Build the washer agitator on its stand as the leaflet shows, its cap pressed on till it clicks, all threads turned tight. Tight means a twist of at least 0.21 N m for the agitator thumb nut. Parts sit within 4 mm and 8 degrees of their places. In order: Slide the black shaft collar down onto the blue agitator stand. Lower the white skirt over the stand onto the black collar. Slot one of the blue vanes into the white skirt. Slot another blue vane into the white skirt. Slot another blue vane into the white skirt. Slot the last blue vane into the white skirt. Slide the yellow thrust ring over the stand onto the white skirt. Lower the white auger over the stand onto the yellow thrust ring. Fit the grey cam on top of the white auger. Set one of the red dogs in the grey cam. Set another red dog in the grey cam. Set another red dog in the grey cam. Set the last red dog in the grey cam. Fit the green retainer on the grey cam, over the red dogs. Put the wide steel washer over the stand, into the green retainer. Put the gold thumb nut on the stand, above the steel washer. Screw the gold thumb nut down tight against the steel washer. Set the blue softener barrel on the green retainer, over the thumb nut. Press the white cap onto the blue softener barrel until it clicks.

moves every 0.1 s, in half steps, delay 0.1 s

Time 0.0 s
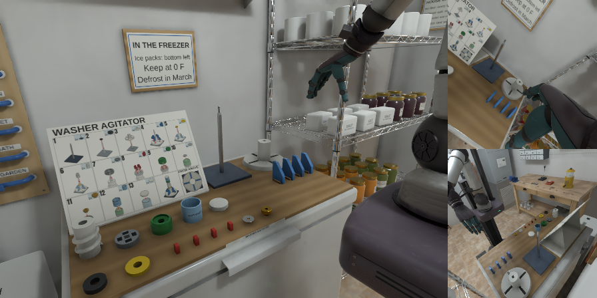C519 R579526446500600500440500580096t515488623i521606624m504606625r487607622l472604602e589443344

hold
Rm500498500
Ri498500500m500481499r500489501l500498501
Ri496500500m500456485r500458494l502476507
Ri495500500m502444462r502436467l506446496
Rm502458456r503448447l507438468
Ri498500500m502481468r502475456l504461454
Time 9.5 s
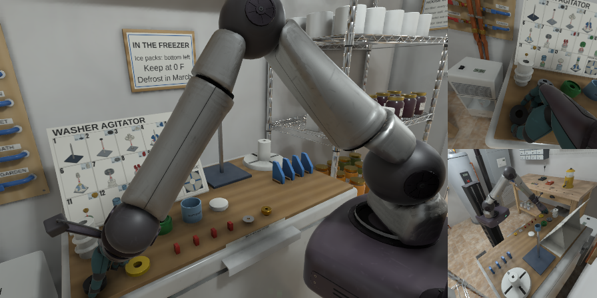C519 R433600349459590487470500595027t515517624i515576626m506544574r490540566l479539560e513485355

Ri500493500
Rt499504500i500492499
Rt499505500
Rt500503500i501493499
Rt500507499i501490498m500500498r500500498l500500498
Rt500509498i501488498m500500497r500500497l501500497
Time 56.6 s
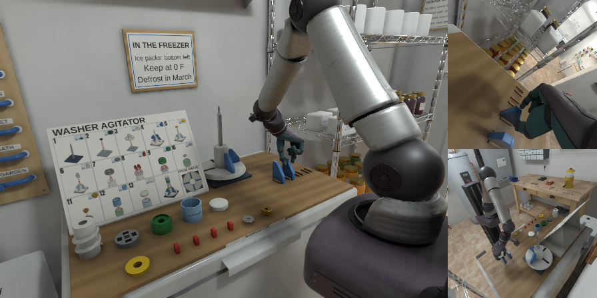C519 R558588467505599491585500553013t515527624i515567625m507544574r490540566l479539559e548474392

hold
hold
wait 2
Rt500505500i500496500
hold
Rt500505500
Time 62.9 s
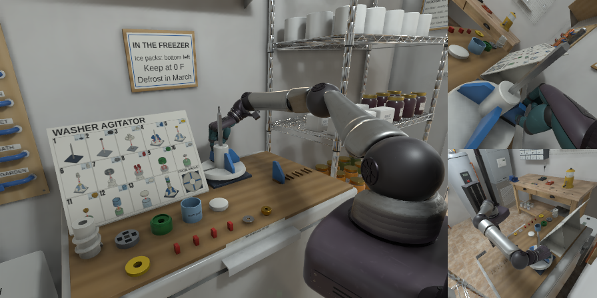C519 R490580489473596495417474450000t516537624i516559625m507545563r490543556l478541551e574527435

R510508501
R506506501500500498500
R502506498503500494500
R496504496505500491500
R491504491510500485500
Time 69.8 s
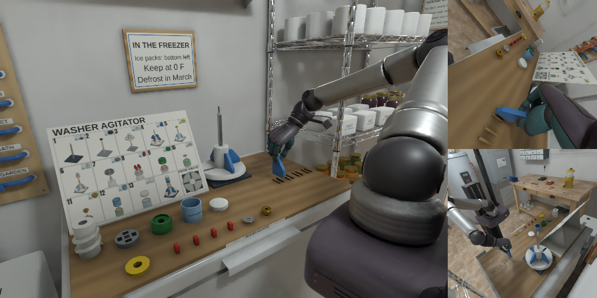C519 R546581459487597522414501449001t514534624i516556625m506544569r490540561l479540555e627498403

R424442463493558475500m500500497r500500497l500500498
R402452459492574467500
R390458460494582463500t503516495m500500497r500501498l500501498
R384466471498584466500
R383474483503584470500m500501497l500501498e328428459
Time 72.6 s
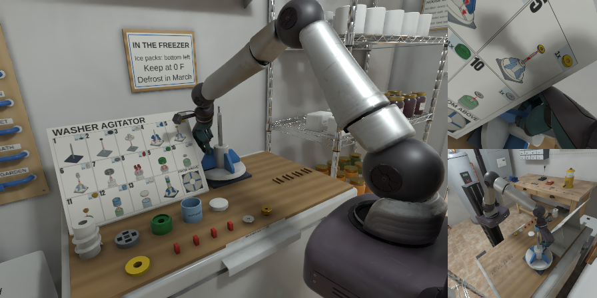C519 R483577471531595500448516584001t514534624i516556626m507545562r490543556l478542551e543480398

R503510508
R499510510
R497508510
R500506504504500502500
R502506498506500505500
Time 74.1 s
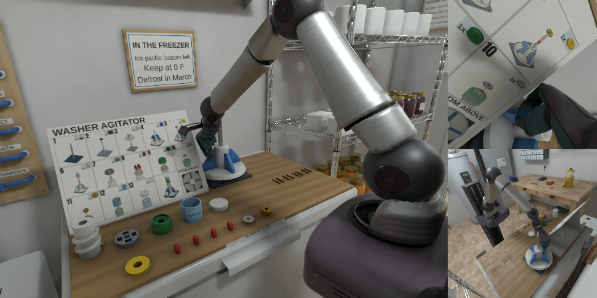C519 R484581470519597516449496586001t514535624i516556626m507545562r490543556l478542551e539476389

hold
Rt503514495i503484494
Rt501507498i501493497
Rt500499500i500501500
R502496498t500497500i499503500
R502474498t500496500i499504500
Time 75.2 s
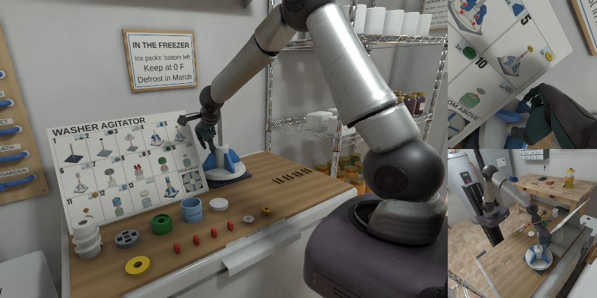C519 R484572468519597516449496586037t514511624i515582625m507544568r490542560l478540555e543473387

R548486397500500498500r500499504l501499503
R546496376498498496500l500500503
R528506370492484495500r500500502
R508514372486470496500
R482522375478452500500m500500501
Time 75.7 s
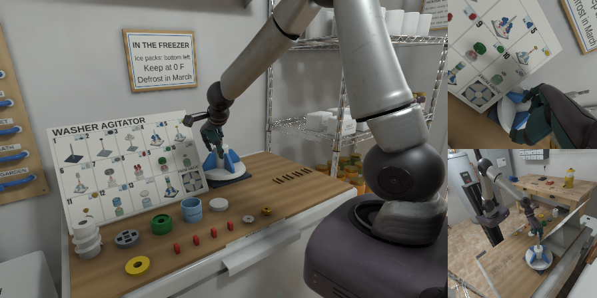C519 R491569448520597515446498584040t515509624i515585625m507544574r490540565l478539559e550465374

R461530377472440501500
R447534377466434500500
R439536377462434500500e534516572
R436536374458436501500
R434536374455436503500
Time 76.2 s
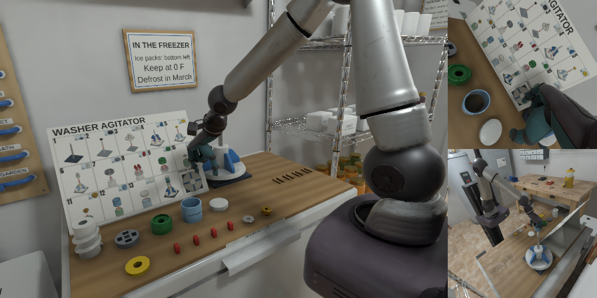C519 R483576423518598503418513556040t515509624i515585625m507544574r490540566l478539559e558464376

R434534374455438505500
R432534374455438509500
R432532374456438513500
R432534374458438515500
R434534374460438518500
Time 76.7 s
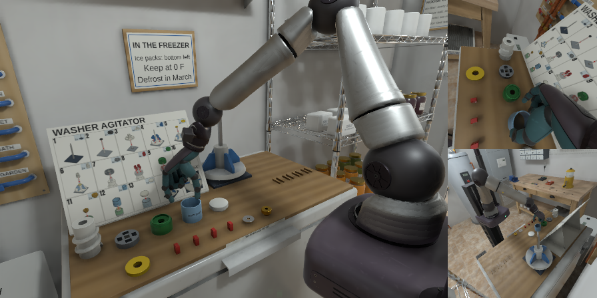C519 R470584397518597482403520512040t515509624i515585625m507544574r490540566l478539559e559474397

R433536376462438518500
R435536376464438516500
R437536380468438515500e427644578
R444532391474444513500e424630554
R452528406481452512500e430612534
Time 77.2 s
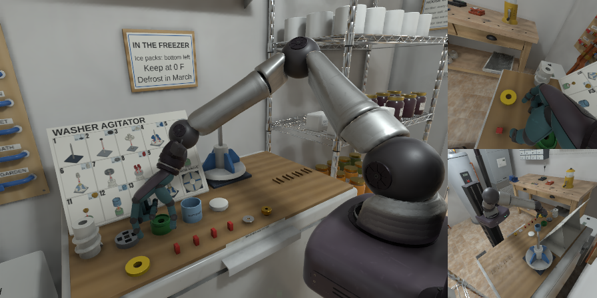C519 R457591373519592467406508467040t515509624i515585625m507544574r490540566l478539559e550497418

R464520428487464509500
R474514447491474505500
R485508468496484504500
hold
hold
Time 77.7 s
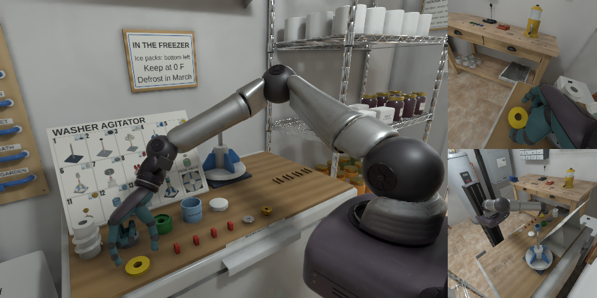C519 R450594360523591465415501447040t515509624i515585625m507544574r490540566l478539559e538513422

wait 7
R504498500
hold
hold
R500510500
R498524500
R498532500498500500500
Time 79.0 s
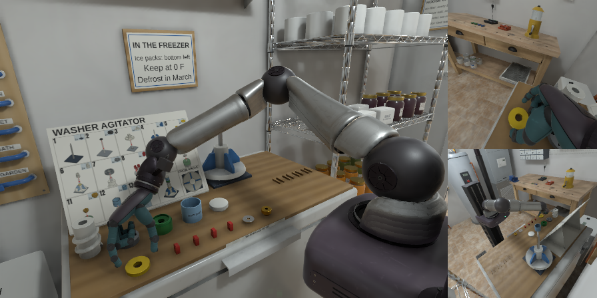C519 R450595360523591465415500447040t515509624i515585625m507544574r490540566l478539559e538514422

R500532500
R502522500
hold
hold
hold
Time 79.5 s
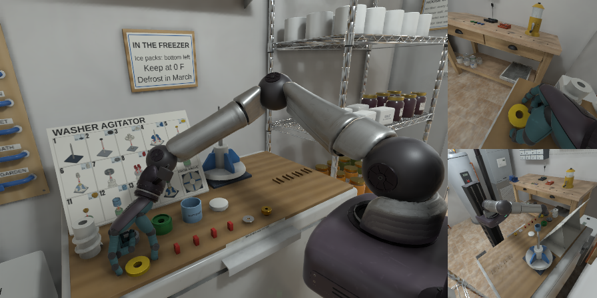C519 R450600360523590464415500447040t515509624i515585625m507544574r490540566l478539559e536518423

hold
Rt499505500i500495500
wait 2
Rt500504500i500495500
Rt500504500i500495500
Rt500504500i500495500
Rt499500500i500499500
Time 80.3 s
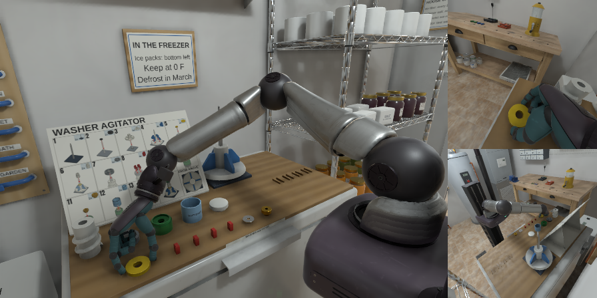C519 R450600360523590464415500447033t515513624i515578626m507544574r490540566l478539559e536518422

Rt500505500i501495499m500500499r500500499l501500499
Rt500509499i501491498m500500497r500500497l501500497
Ri501491499
R504488502t501510499m500500497r500500497
R505464509m500500497r500500497l501500497
R513444526500508500500t500509499i501491499m500500497
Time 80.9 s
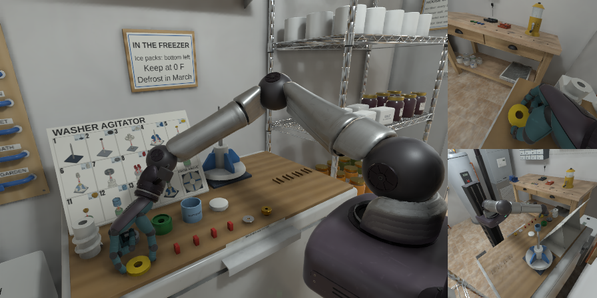C519 R450600360523590464415500447031t515514624i515577625m507544571r490540563l479539557e536518422

R525432551500524500500m500500497r500500497
R536428576500538500500m500500497r500500497l500500498
R545426598500550500500
R548424610500554500500m500500497r500501497l500501498
R552422614500556500500
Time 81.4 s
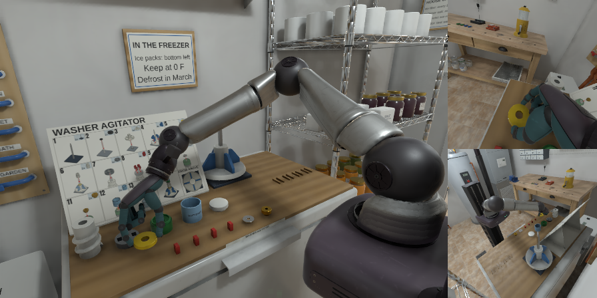C519 R454588370517590461408500461031t515514624i515577625m507544567r490540559l479539553e548507423

R552422614500554500500t501509499m500500497
R554424615500554500500
R551424616500554500500m500501498r499501499l500501499
R552422614500556500500e594436454
R552422614500556500500e585438445
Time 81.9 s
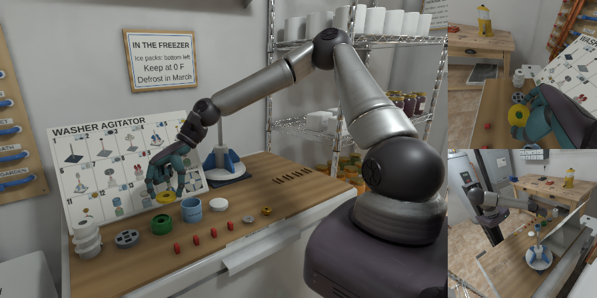C519 R463573393501591458400500497031t515514624i515577625m507544563r490541557l479540552e571492419

R552422614500556500500e573440440
R552422614500556500500r500502499l500501500
R550422614500556500500
R552424612500556500500
R552424612500554500500
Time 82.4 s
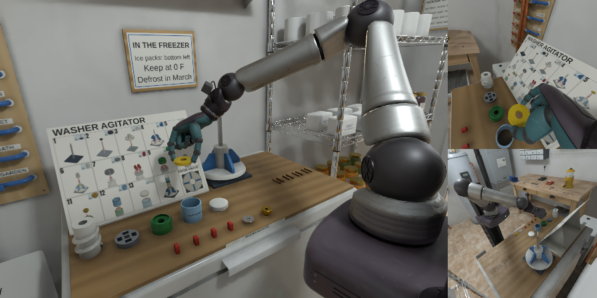C519 R472557418483590461408500538031t515514624i515577625m507545563r490543556l478542551e587477404

R552422612500554500500
R550422612500554500500
R550422612500556498500
R550422612500556498500
R548424610500558498500
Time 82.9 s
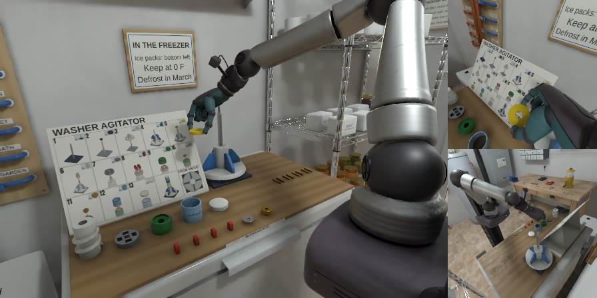C519 R481543438471590468426500567031t515514624i515577625m507545563r490543556l478542551e589470393

R549428606502562500500
R547438604502562500500
R549450606502554500500
R547466604502544500500
R544484595500536500500
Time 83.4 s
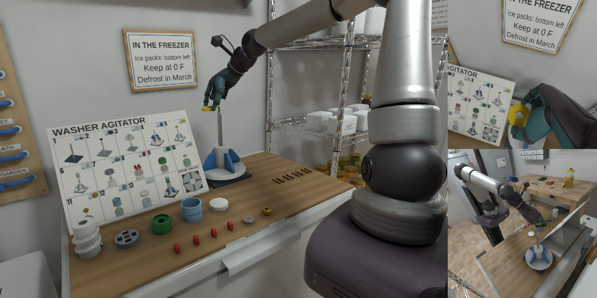C519 R489530460462591482458500591031t515514624i515577625m507545563r490543556l478542551e583465383

R536496578500530500500
R528502559500524500500
R518504538502518500500e492506515
R512504521
hold
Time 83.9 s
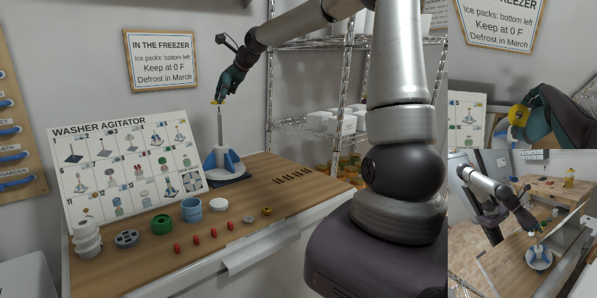C519 R495529476459590490477500597031t515514624i515577625m507545563r490543556l478542551e579466387

hold
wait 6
R500498496
hold
hold
R502508498
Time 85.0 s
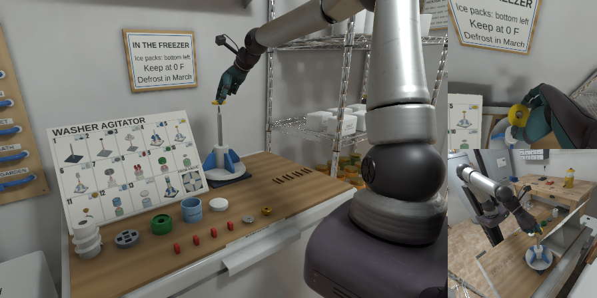C519 R496529477458591491479500598031t515514624i515577625m507545563r490543556l478542551e580466387

R502520498498500502500
R502534498
R502542498
R502544498
R502548496
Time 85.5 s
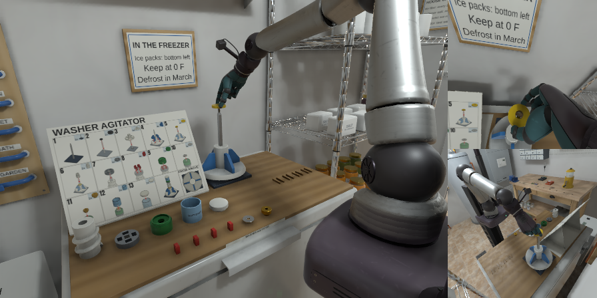C519 R496533477458590491479500598031t515514624i515577625m507545563r490543556l478542551e580467388

R502550498
R502560498
R502578498
R500600498
R502616498
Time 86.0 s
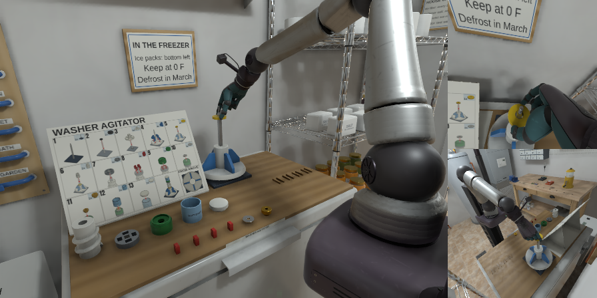C519 R496544477458590490479500598031t515514624i515577625m507545563r490543556l478542551e579468391

R500620498
R502606498
R502584496
R502552496
Rt502509499
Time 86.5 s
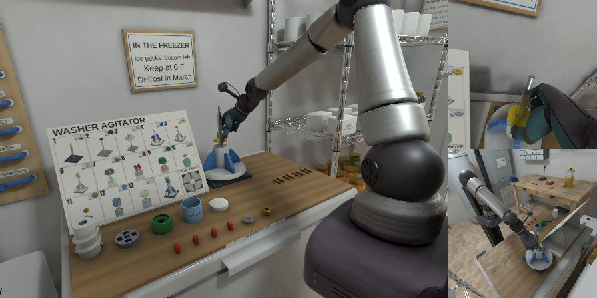C519 R496566477458590490479501598031t515514624i515577625m507545563r490543556l478542551e576473399

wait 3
Rt500504500i500496500
Rt499500500i500499500
Rt500498500i500502500
R504496500t500496500i500504500
R520482502t499493500i500509500m500499503r500499502l500499501
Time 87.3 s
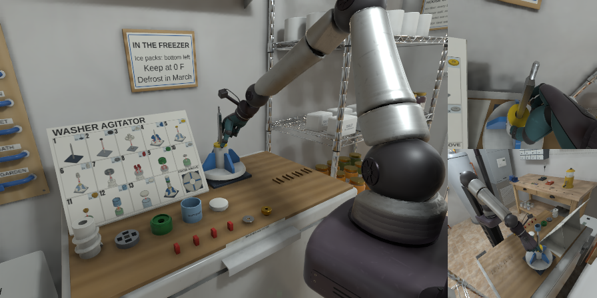C519 R496569477458590490479500598033t517513624i515578625m507545563r490543556l478542551e575474401

R540466502t499495500m500499507r500496504l500500503
R559460494t499498500i500504500m500499508r500499505l500499503
R567468479m500499507r500499503l501498506
R554482446502498500500m500500505r500501505
R534496409500498498500l500500503
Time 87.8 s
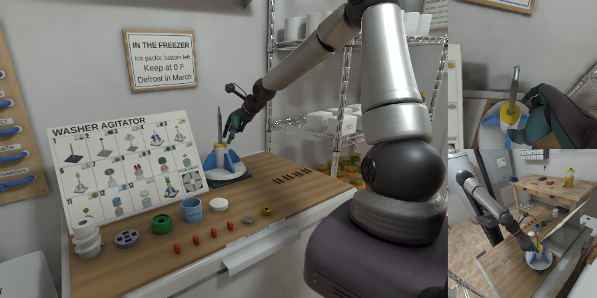C519 R503564477458590491479500598042t516508624i515586626m507543571r490541560l478541555e581472397

R499504381500494496500l500500502
R466508369497492492500r500500502
R434510374495488489500
R410512383492484485500r500499501
R395512392490480481500m500500501r500499501l501499501e428490474
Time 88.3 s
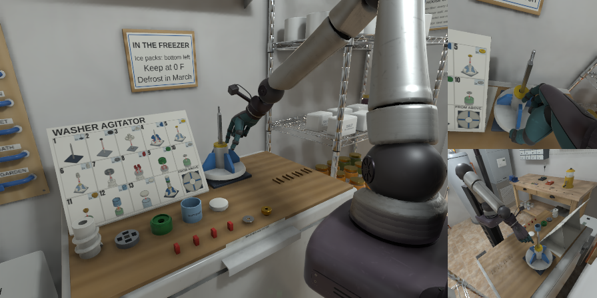C519 R503565456461591489475501597042t515508624i515586626m507544574r490541565l478540559e580465384

R389512395488476479500e433500491
R387510397487474476500
R387510397487474476500
R389512397486474478500
R389512395488478481500
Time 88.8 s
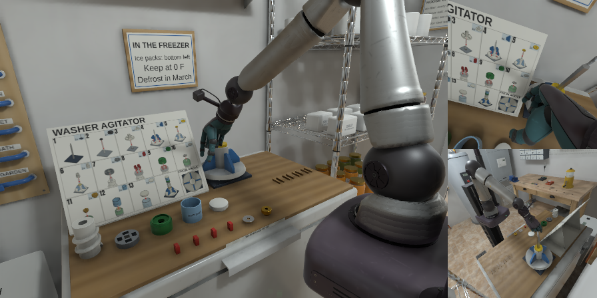C519 R482568435477594477462513591042t515508624i515586626m507544574r490540566l479539560e566464381

R389512395492482485500
R389512393495486489500
R389512393
R391512393502498500500
R393512392506504505500
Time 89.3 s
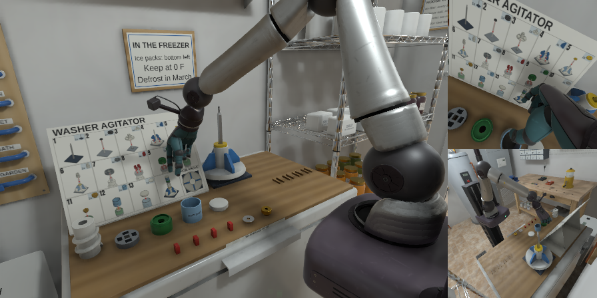C519 R461570414490595469453523585042t515508624i515586626m507544575r490540566l479539560e551468382

R395512392509510509500e419516449
R395512392513514513500
R395512392514518518500
R397510392516520520500
R401510394516522520500
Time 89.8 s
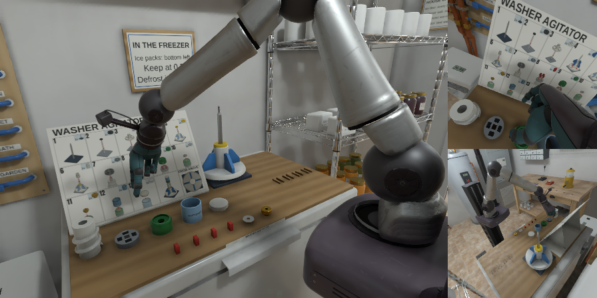C519 R439573394483596475457515589042t516508624i515586626m507544575r490540566l479539560e535471371

R412510406514520520500
R424508419512518517500
R443506437511514513500
R459504455507510509500
R477502473
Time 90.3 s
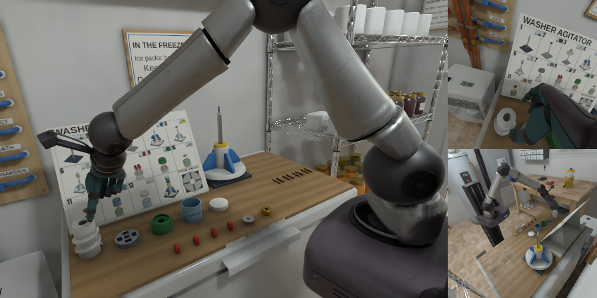C519 R421575376470594487468503595042t516508624i515586626m507544575r490540566l479539560e522477355

hold
R498498496
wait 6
R504498502
hold
hold
R502516502t499503500i500498500e492508503
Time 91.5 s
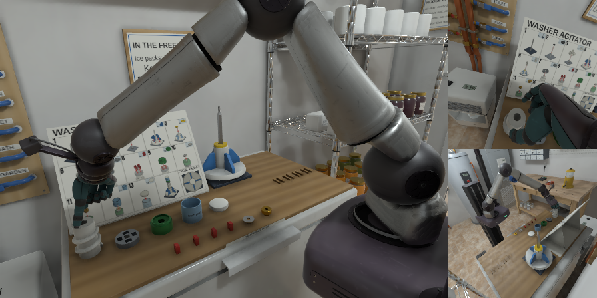C519 R418576373468594489470500595042t516508624i515586626m507544575r490540566l479539560e519479352

R502534502502500502500t500510500i501490500m500500498r500500498l500501498e482516500
R502548502t500504500i500496500m500500499r499500500l500501500
R502546500t501512499i501488499m500500497r500500498l500501498
R502532498t500496500i500504500m500500501r500500501l500500501
hold
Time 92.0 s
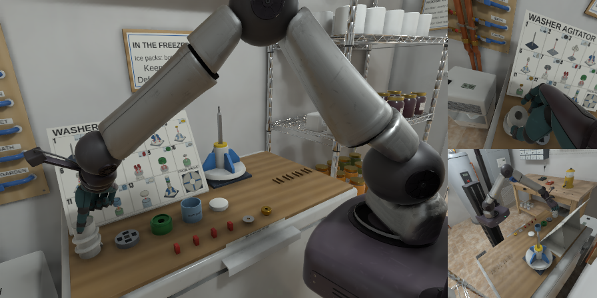C519 R418582374467594490470500595031t515515624i515578625m507544573r490540565l479539559e517481352

R502506500t499492500
Rt499497500
hold
hold
Rt500506500i499496500
hold
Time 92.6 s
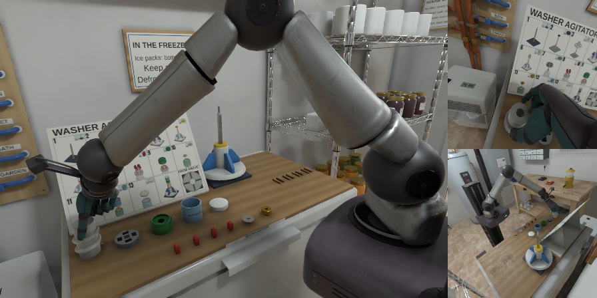C519 R418584374467594490470500595038t515510624i515583626m507544574r490540566l479539559e516482351

Ri500496500
Rt500504500i500495500
Rt500503500i500495500
Rt500504500i500494500
Rt500498500i500494500
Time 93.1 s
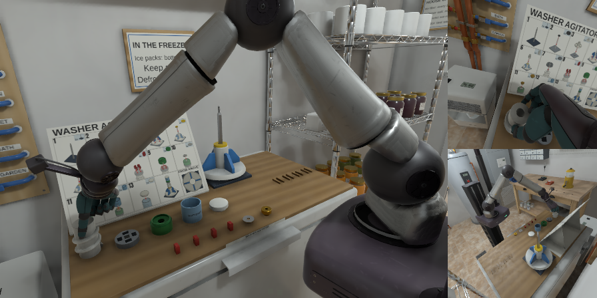C519 R418584373467594490470500595028t515517624i515576626m507544574r490540566l479539559e516482351

Ri500494500
Rt500503499i500496499
Rt501512499i501491498m500500498r500500498l500500498
Rt501518497i502486496m500500497r500500497
Rt501519497i502484496m500500497l501500497
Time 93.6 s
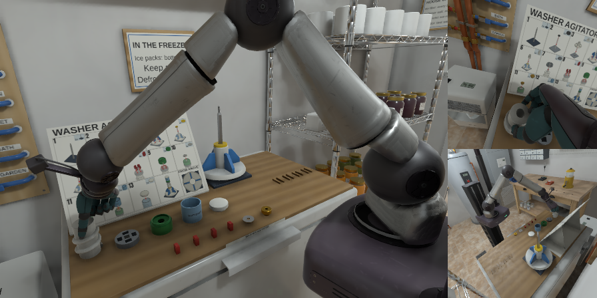C519 R418584374467594490470500595026t515517624i515571625m507544574r490540565l479539559e516482351

R504494500i502482495m500500497r500500497
R508474505t502518497m500500497r500500497l501501498
R515452514m500500497l501501498
R532432538500502500500m500500497r500500497l500500498
R549422562m500500497l500500498
